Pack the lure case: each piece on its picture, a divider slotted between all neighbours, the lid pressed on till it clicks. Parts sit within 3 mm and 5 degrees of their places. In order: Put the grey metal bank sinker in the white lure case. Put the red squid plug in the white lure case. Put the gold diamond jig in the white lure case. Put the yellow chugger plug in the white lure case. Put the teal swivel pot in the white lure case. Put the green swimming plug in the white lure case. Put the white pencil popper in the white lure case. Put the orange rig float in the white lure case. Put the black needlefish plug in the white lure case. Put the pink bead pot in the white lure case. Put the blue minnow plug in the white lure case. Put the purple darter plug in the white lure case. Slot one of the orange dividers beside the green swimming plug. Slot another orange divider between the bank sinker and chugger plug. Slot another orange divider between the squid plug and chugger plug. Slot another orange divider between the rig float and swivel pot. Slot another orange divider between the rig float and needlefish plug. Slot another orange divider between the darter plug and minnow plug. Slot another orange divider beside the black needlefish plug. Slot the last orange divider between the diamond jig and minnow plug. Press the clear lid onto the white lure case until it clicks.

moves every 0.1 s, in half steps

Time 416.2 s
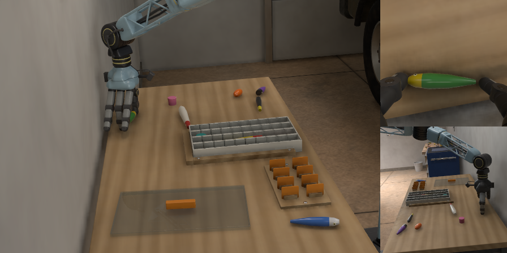C523 R440678704500600500477500403111t500433676i530623658m500567678r470621661e528560646

Rt500506501i500497503m500486501r500499500
Rt500509501i500495504m500482501r500492506
Ri500493505m500484501
R502504501t500505500i500492506m500492500r500492506
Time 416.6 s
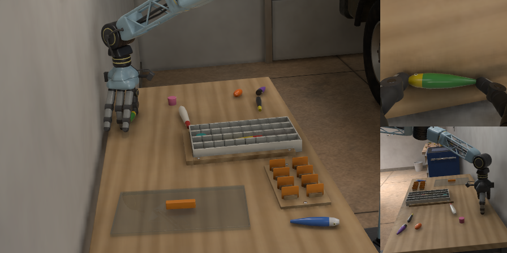C523 R440677704500600500477500403103t500435677i530616664m500561678r470617663e528560646

R502502501t500503500i500492506m500495500r500492505
R503502502i500494504r500492505
Ri500499501r500492505
Rt500504500i500503498m500493501
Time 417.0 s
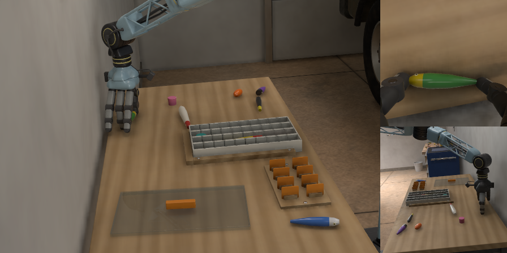C523 R440677704500600500477500403103t500436676i530608670m500562678r470608669e528560646

R501500498i500502498
R503500499i500503498r500499501
R506498499
R506492499i500499500m500493500
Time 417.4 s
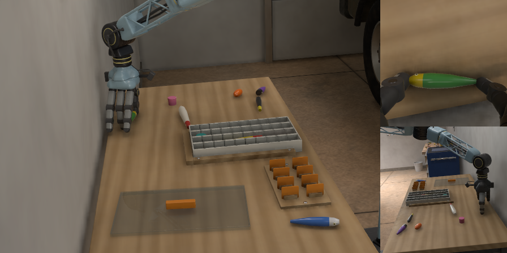C523 R441677704500600500477500403103t500436676i530613667m500562678r470605671e528560645

R503480499i500500499
R503460495500502500500
R509444489500506500500i500496502
R527436467500516500500i500493504
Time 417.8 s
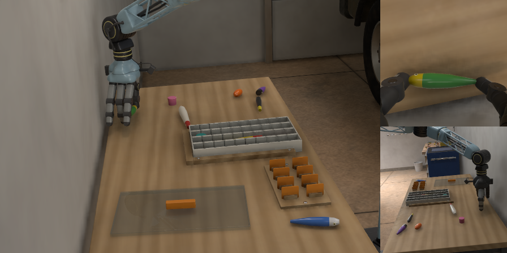C523 R442670703500600500475500403102t500436676i530612667m500561678r470605671e528554641

R547434447500526500500
R569448425500536500500
R584466413498542499500e533454377
R592486408498544499500
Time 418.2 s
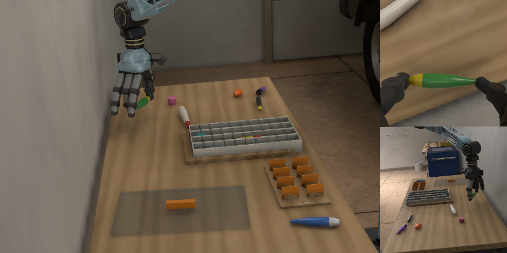C523 R454660690498600499453498412102t500436676i530605671m500561678r470605671e532541618

R593496407498544499500
R593498407498546499500
R593500407498546499500
R593500407498544499500
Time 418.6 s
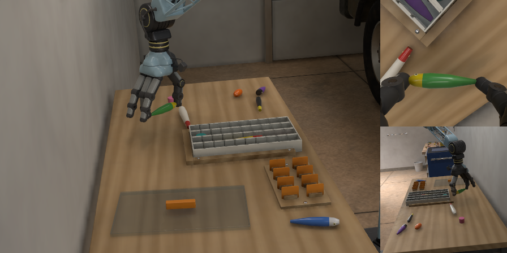C523 R473659671497600498428496431102t500436676i530605671m500561678r470605671e543534596

R591500406498544499500e564470408
R593500407498544499500e570472409
R590502407497544501500e574468414
R592506408499544502500e574472421
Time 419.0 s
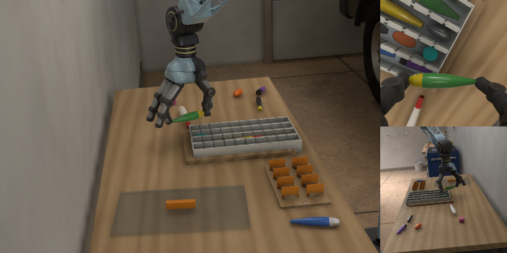C523 R492659651495600498410494458102t500436676i530605671m500561678r470605671e557527577

R589506409500544500500e580472423
R585512411500542500500e577476432
R578522423500538500500e570486444
R555516445500526500500e549488462
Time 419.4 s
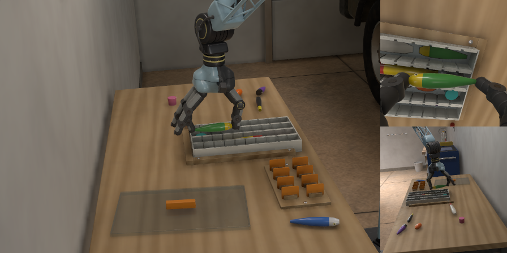C523 R510662633493600500401493487102t500436676i530605671m500561678r470605671e573522563

R535512465498516499500e531494477
R515504483498508499500e513496490
Re500498500
hold
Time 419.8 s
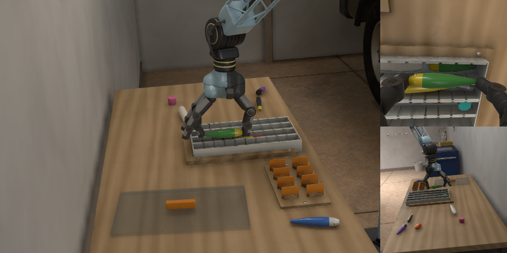C523 R514663629493600500400493495102t500436676i530605671m500561678r470605671e577521560

hold
R500516500
R500534500
R499544502499500502500
